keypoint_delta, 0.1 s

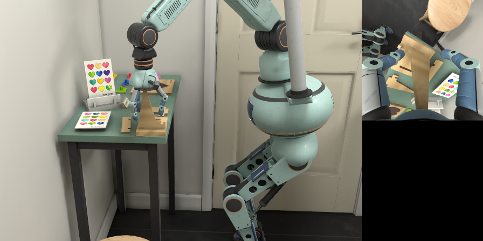R -122 505 1268, 0 100 -1, -100 0 2, 85, tips 0 -50 146, 43 26 147, -44 25 147. Camera 586, 0 39 92, 100 1 0

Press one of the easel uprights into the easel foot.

R500506501500500500500500501t500500500i500500500m500500500
